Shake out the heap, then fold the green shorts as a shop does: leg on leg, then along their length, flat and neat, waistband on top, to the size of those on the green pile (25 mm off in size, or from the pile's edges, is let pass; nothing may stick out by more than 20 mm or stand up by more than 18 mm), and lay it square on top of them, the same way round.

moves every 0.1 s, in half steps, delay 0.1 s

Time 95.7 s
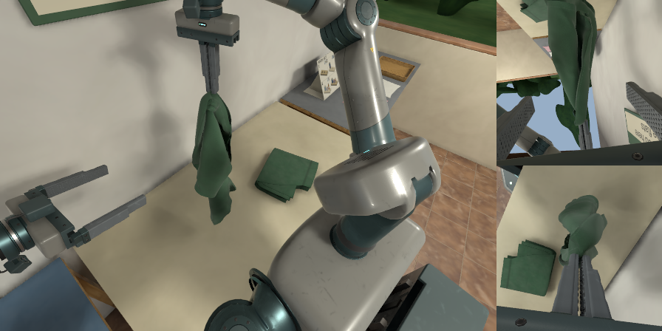C548 R480579382500600500405500530004e561538395 L436605323554528580417500556128e417615191

hold
hold
hold
hold
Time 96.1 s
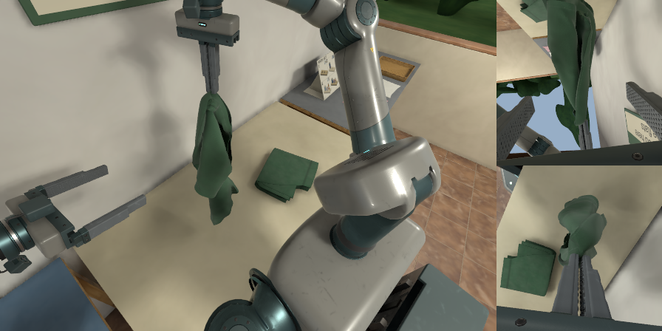C548 R480579382500600500405500530004e561538395 L436605323554528580417500556128e417615191

hold
hold
hold
hold
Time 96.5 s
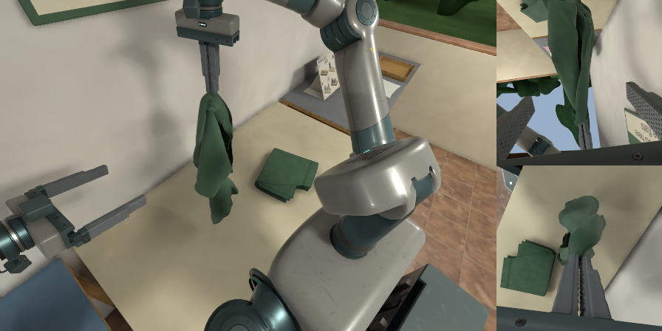C548 R480579382500600500405500530004e561538395 L436605323554528580417500556128e417615191

hold
hold
hold
hold
